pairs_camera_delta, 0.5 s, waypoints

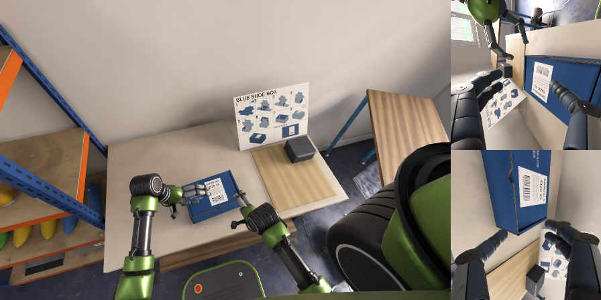R 60 218 854, -33 -23 92, -27 -90 -33, 61, tips 0 -39 146, 12 39 147, -12 39 147. L -96 182 812, 83 14 55, -52 57 64, 76, tips 0 48 145, 12 -46 147, -12 -46 146. Base. Head -16 56. Camera 972, 0 -56 -83

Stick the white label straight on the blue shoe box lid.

R: position x=+58 y=-60 z=+5 rotation rx=-5.6 ry=-0.6 rz=-5.4 grip=-1 thumb thumb_x=+0 thumb_y=+0 thumb_z=+0 index index_x=+0 index_y=-1 index_z=+0 middle middle_x=+0 middle_y=+0 middle_z=+0 | L: position x=-74 y=+3 z=-6 rotation rx=-0.1 ry=+0.0 rz=+0.1 grip=-1 thumb thumb_x=+0 thumb_y=+0 thumb_z=+0 index index_x=+0 index_y=+0 index_z=+0 middle middle_x=+0 middle_y=+0 middle_z=+0 | head pan=+0.1 tilt=+0.0
